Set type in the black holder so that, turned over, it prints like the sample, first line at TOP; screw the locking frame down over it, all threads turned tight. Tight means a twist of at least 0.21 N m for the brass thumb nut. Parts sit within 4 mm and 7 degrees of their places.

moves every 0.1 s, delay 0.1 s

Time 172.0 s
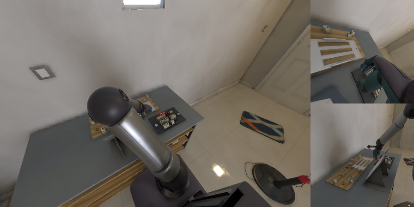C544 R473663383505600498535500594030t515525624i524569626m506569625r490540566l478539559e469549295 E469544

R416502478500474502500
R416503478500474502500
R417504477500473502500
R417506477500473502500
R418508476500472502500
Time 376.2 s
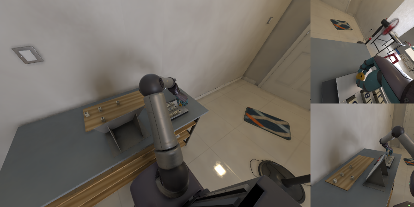C544 R554654406502600501590498457019t516528624i524561624m505562625r490543556l478542551e497567343 E469544

R500500498499566500500
R500500498499561501500
R500500498499547501500
R500500498499532501500t500516495i498495499
R500500498500517501500
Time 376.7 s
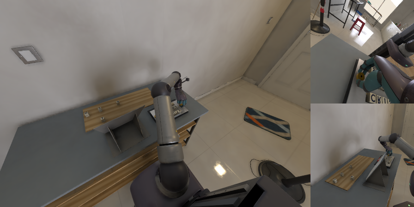C544 R554655406502600498528498404019t516528624i524561624m505563625r490543556l478542551e510583354 E469544

hold
hold
hold
R499499499t501515496m500491497
R499499499502500501500t500507499i500498500m500496499
Rt500499500i500501500m500501500
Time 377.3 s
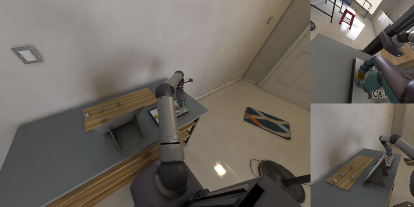C544 R554654405501600499518498402019t515528624i523561625m505563625r490543556l478542551e512583355 E469544

R499498499502499501500t500497500i500502500m500502500
R499499499500493500500t500496500i500505500m500504500
R499498500500485500500t500493500i500510500m500508500r500498502l500499501
R499499500500469500500t500496500r500498506l501498505e481483489
R499498500501453500500m501505500r500500505l500499503
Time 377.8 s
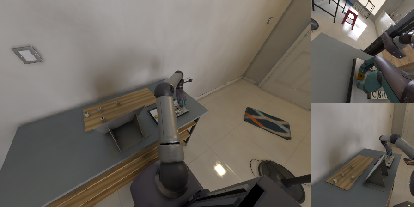C544 R554654406500600500528500404032t515522624i523569625m505569625r490541557l478542552e508580353 E469544

R499499499500441500500r500499503l501498505
R499498499500435499500r500500502l501499504
R499498499500433499500r500500502
R499498499500433499500r500500502l500500502
R499499498500433499500r500500502
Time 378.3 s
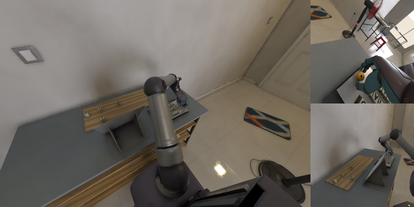C544 R554654406499600500591501458037t515521624i523573625m506572625r490541563l479539558e497563339 E469544

R499499498501433499500r500500502l500500501
R498499498501432500500r500500502
R498499498501433500500e537464465
R499499498501438500500
R499500499501443500500
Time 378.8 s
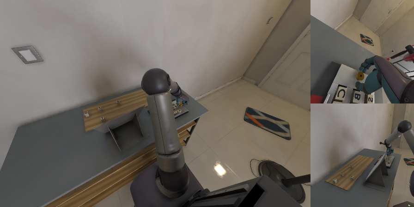C544 R554654406499600499586501550037t515521624i523573625m506572625r490541565l478539559e506547324 E469544

R500499499501449500500
R500498499502456500500e566490479
R501497499502461500500
R501497499502464500500e568502479
R502498500501465500500
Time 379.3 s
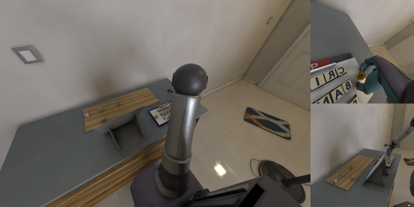C544 R553655405500600499535501594037t515521624i523573625m506572625r490541565l478539559e533543315 E469544

R502498500501463501500e577516478
R501497500501461501500
R501497500501458501500
R501497500501450501500e582546482
R502497500501442501500
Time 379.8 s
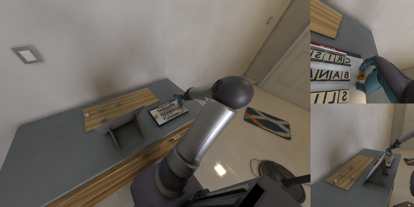C544 R553655405501600499480501598037t515521624i523573625m506572625r490541565l478539559e564553308 E469544

R503496500501436502500
R503497499501433502500
R503498499501433502500
R502499499500433501500
R501499499500433501500
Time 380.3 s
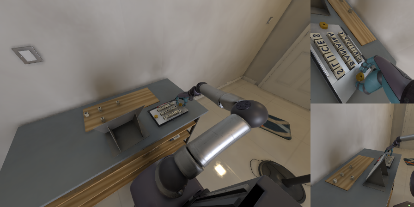C544 R553654406501600501410500543037t515521624i523573625m506572625r490541565l478539559e583578315 E469544

R501500499499433500500
R501500499499434500500
R501500499499438500500
R500499499499451500500
R500499498499466500500
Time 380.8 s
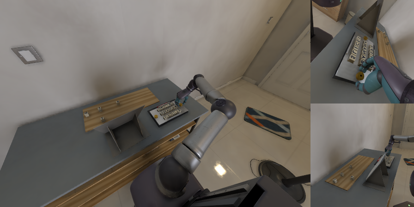C544 R554654406500600502412501453037t515521624i523573625m506572625r490541565l478539559e573592336 E469544

R500499498499482500500
R500499498499492500500
hold
hold
Rt500501500i500499500m500499500
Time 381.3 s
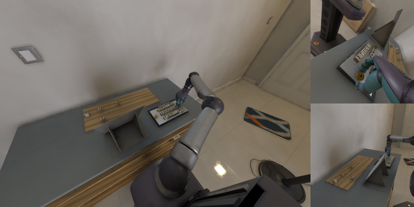C544 R554654405499600500425500434037t515521624i523573625m506572625r490541565l478539559e570593339 E469544

Rt500505500i500496500m500495500
R499500498
R499501498t500504500i500496500m500495500
Rt500504500i500496500m500495500
Rt500504500i500496500m500495500
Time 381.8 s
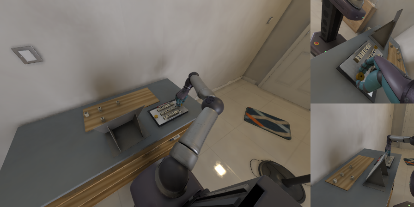C544 R554654405499600500425500434026t515526624i523568625m506566625r490541565l478539559e570593339 E469544

R500500499500502500500t500499500i500496500m500495500
Ri500496500m500501500
R500500499500504500500i500496500m500501500
R500499499500509500500i500495500
R500499499500517500500t501505499i500499499m500496499
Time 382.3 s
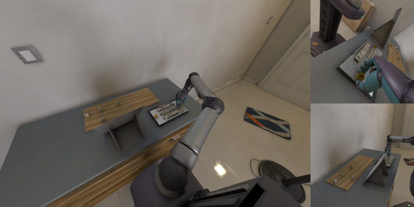C544 R554655405499600500422500438024t515525624i524563626m506566626r490541565l478539559e571593339 E469544

R500499499500532500500t501512497i499496498m500493497r500500498l501500498e522492475
R500499499500547500500t501514497i499495498m500492497r500500497
R499498499501558500500t501514497i499493498m499492497l501500497
R499498499501564500500t501515496i499492498m499491497r500500497
R499498499501566500500t502517495i498491497r500500497l501500498
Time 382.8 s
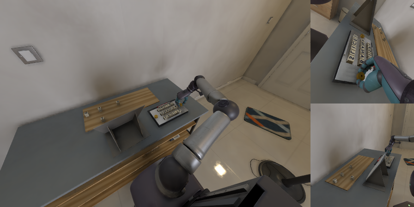C544 R553655405501600500400501497020t515528624i524562625m506564625r490540562l479539557e581585324 E469544

R499498499500567501500t502518495i498491497m500491497l500500498e508456447
R500498499501567501500r500500497l500500498
R500499500501567501500l500500498
R499499499501567500500
R499500499500565500500m500491496r500501498l500501498
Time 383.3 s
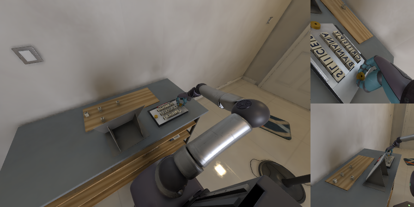C544 R553655406500600499441501581019t515528624i524562625m506563625r490540559l479539554e577564307 E469544

R500500499501558500500
R500499499501550500500
R501499499501544499500r500501499l500501499e419465519
R500499499500540499500
R500499499500537499500e421484521
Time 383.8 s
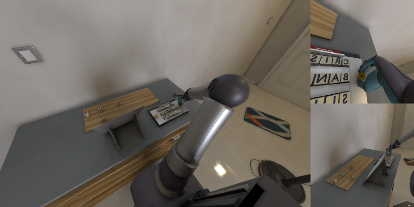C544 R553655406499600500511500599019t514529624i524562625m506563625r490542557l478541552e545545313 E469544

R500499499500535499500r499501499l500501499
R501499499500535499500e428498519
R501499499500539499500e428504520
R501499499499544499500
R501499499499550499500
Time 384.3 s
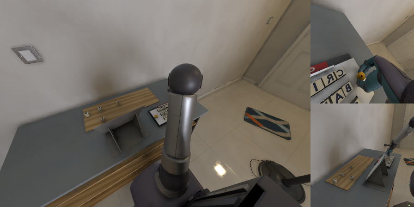C544 R554655406498600500561501579019t515529624i524562625m506563625r489543556l478542551e516544321 E469544

R501499499499557498500
R501499499499562498500e447532529
R501499499499565498500e465535532
R501499498500566499500
R501499498500567499500
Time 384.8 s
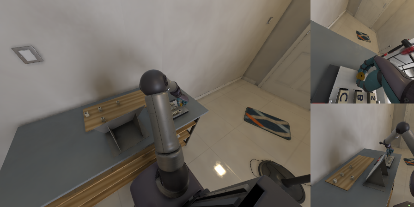C544 R554655406499600501600501503019t515528624i524562625m506563625r489543556l478542551e497556333 E469544

R500499498499567500500
R500499498499567500500
R500499498499566501500
R500499498499565501500
R500499498499559501500
